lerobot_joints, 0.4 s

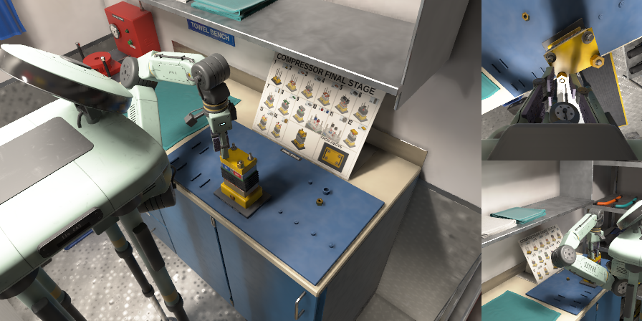R joints -57 119 39 126 -145 -106 -63, 421 -98 214, 0 0 -100, -47 -88 0, 26. Torso joints 617. Base. Camera -50 -705 912, 47 54 -70, 69 -72 -9
{"j1.pos": -56.7, "j2.pos": 118.9, "j3.pos": 38.6, "j4.pos": 125.7, "j5.pos": -145.3, "j6.pos": -106.0, "j7.pos": -63.2, "grip.pos": 21, "t1.pos": 616.7, "forward.pos": 0.0, "left.pos": 0.0, "turn_left.pos": 0.0}

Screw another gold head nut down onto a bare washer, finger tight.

{"j1.pos": -57.3, "j2.pos": 119.3, "j3.pos": 38.8, "j4.pos": 125.7, "j5.pos": -145.5, "j6.pos": -105.6, "j7.pos": -111.9, "grip.pos": 21, "t1.pos": 617.3, "forward.pos": -0.1, "left.pos": -0.1, "turn_left.pos": 0.0}
